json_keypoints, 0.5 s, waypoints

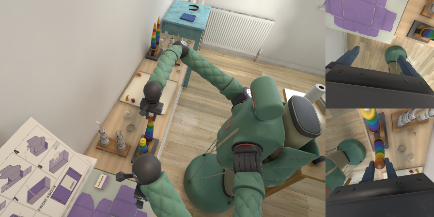R 625 144 287, 0 0 -100, 100 -5 0, 29. L 544 524 349, 0 0 -100, 0 -100 0, 110. Base. Camera 502 732 1102, 7 -63 -77, -97 -23 10
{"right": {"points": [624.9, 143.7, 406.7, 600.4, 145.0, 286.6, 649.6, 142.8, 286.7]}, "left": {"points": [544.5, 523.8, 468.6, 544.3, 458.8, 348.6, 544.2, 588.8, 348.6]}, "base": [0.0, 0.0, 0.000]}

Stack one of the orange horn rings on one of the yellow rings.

{"right": {"points": [625.1, 145.5, 393.4, 605.3, 146.4, 273.4, 645.0, 144.6, 273.4]}, "left": {"points": [544.6, 523.8, 468.5, 544.3, 458.8, 348.6, 544.3, 588.8, 348.5]}}
